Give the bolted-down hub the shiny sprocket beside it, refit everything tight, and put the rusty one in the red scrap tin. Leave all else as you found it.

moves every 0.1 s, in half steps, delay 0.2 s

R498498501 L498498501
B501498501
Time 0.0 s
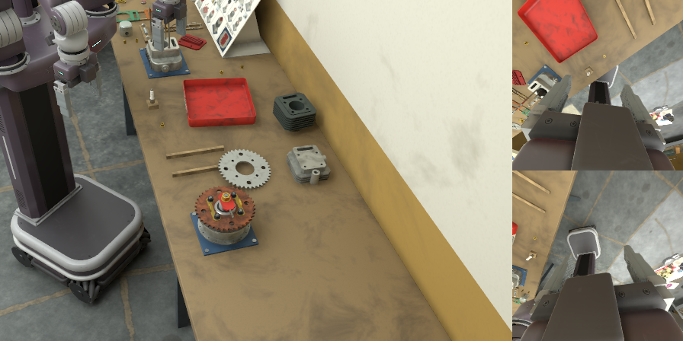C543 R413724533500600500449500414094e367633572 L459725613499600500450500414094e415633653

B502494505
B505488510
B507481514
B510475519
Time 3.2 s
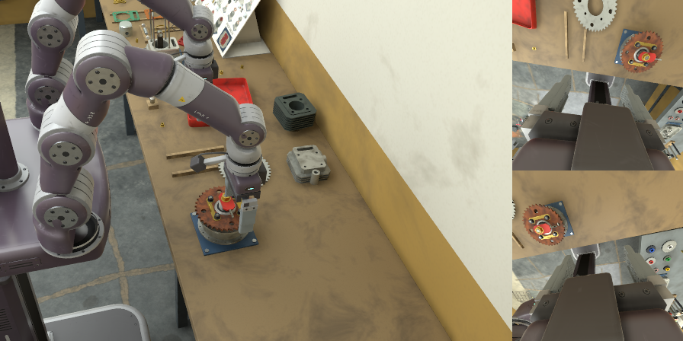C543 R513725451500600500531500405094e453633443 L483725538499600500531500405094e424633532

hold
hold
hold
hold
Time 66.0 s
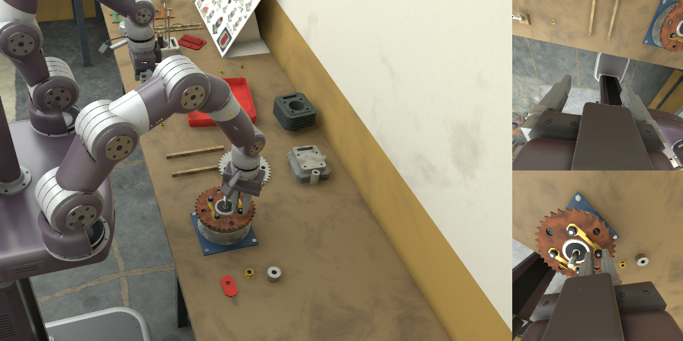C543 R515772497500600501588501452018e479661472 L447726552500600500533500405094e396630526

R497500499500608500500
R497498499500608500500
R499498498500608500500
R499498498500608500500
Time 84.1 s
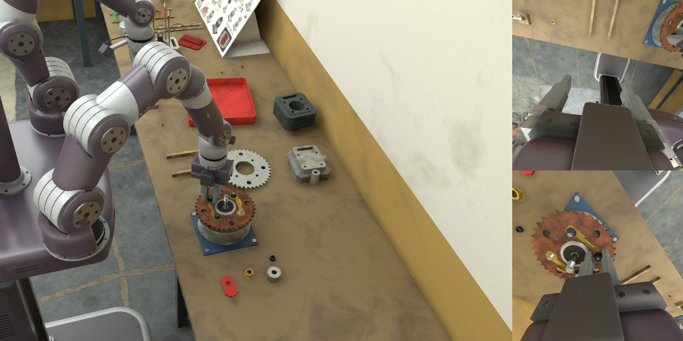C543 R495775507500600501404500527018e469659480 L447726552500600500533500405094e396630526

hold
hold
R499500498500496500500
R499500498500472500500
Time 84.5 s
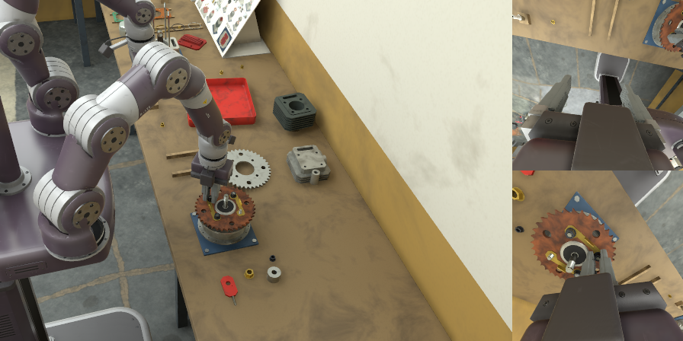C543 R495775507500600501404500527012e469659480 L447726552500600500533500405094e396630526

R499500498500444500500
R497500499500418500500
R497500499500398500500
R497500499500388500500
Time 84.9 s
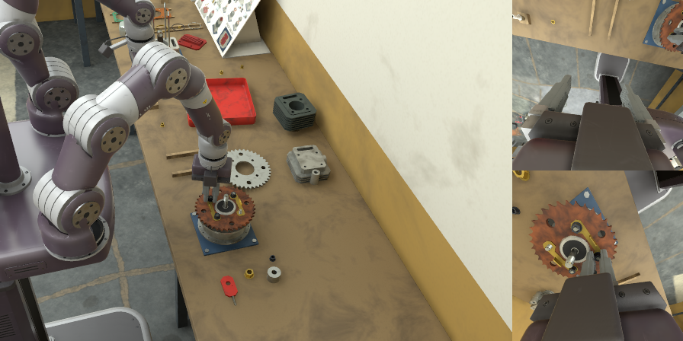C543 R495775507500600500401500488012e469659480 L447726552500600500533500405094e396630526

R497500499500386500500
R496500497501386502500
R496500497501386502500e506496504 Le500500500
R496500497500386500500
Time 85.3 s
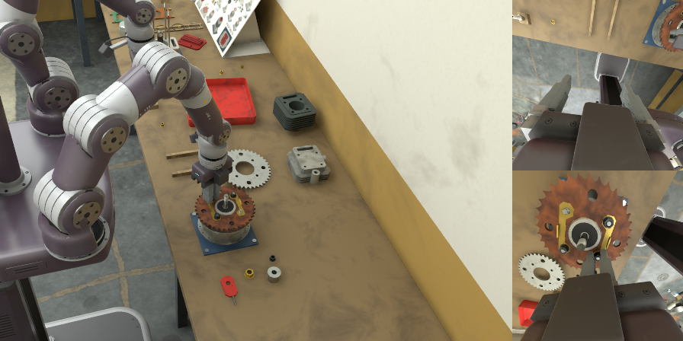C543 R496775507500600501453501412012e469659480 L447726552500600500533500405094e396630526

R496500497500386500500
R496500497500386500500
R495500496500386500500
R495500496500386500500
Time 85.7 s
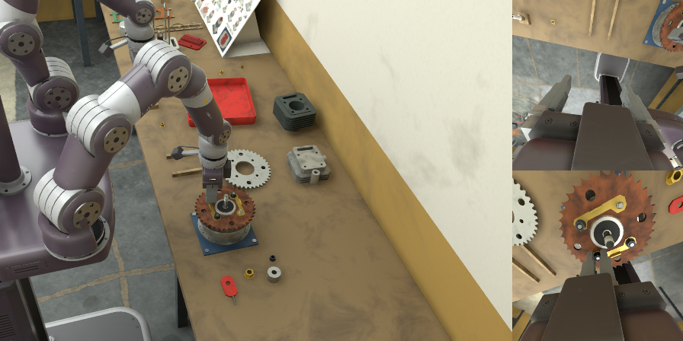C543 R496775508500600501537501407012e470658480 L447726552500600500533500405094e396630526

R495500496500386500500
R495500496498386501500
R495500496498386501500
R495500496500386500500
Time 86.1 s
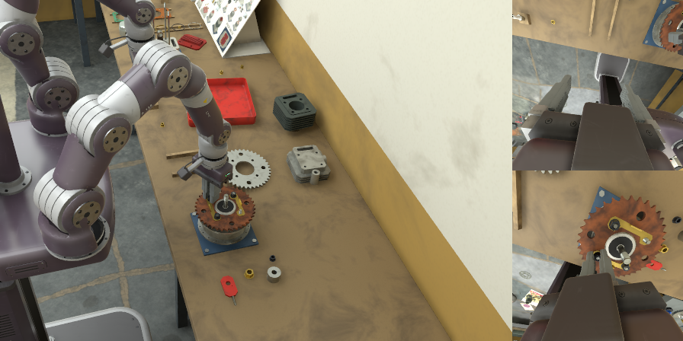C543 R496775508500600501591500459012e470658480 L447726552500600500533500405094e396630526

R497500495500386500500
R497498495500386500500
R497498495500386500500
R497498495500386500500
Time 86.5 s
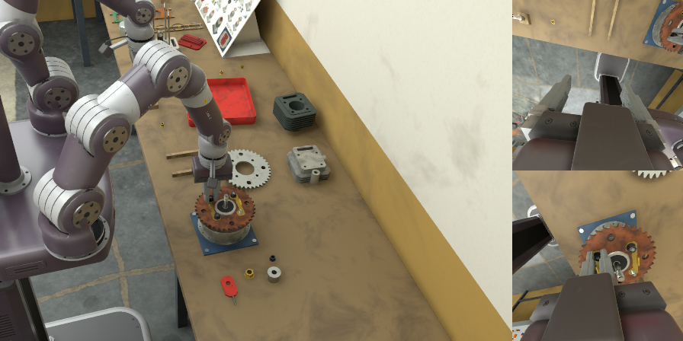C543 R495774508500600501590500543012e469659480 L447726552500600500533500405094e396630526

R497498495500386500500
R497498495500386500500
R498498496500392500500
R498500496500412500500
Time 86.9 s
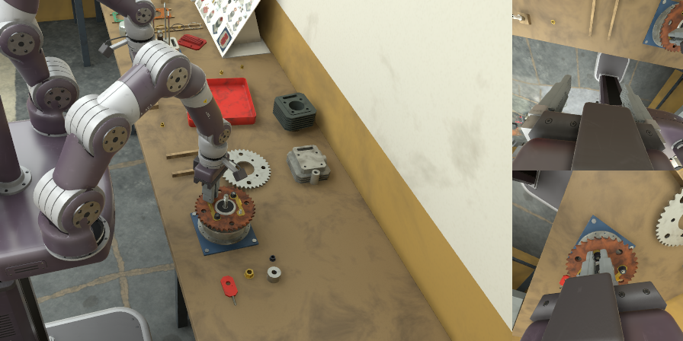C543 R495774507500600500526500597012e469659480 L447726552500600500533500405094e396630526

R498500496500436500510
R498500496500464500506
hold
hold
